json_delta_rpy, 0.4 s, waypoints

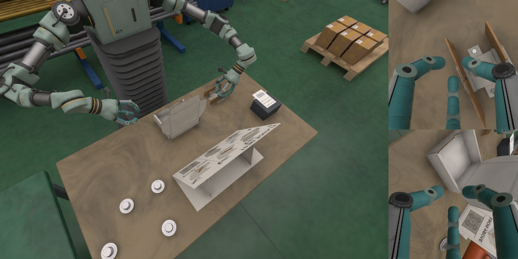R 472 -195 170, 20 72 -67, 81 26 53, 32, tips 0 -24 147, 20 12 147, -21 12 147. L 544 279 66, -1 -62 -78, -100 1 0, 28, tips 0 23 147, 19 -11 147, -19 -11 147. Base. Camera 1006 -295 846, -39 34 -85, 61 79 4

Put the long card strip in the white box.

{"right": {"position": {"x": 0.0, "y": 0.1, "z": 0.0}, "grip": 0.22, "thumb": {"thumb_x": 0.0, "thumb_y": 0.1, "thumb_z": 0.0}, "index": {"index_x": 0.3, "index_y": 0.1, "index_z": 0.1}, "middle": {"middle_x": -0.3, "middle_y": 0.1, "middle_z": 0.1}}, "left": {"position": {"x": -0.6, "y": -0.5, "z": -26.6}, "rotation": {"roll": 0.1, "pitch": -0.1, "yaw": 0.0}, "grip": 0.13, "thumb": {"thumb_x": 0.0, "thumb_y": -5.0, "thumb_z": 0.0}, "index": {"index_x": -4.0, "index_y": 2.0, "index_z": 0.0}, "middle": {"middle_x": 4.0, "middle_y": 2.0, "middle_z": 0.0}}, "base": {"forward": -0.1, "left": 0.1, "turn_left": 0.0}}
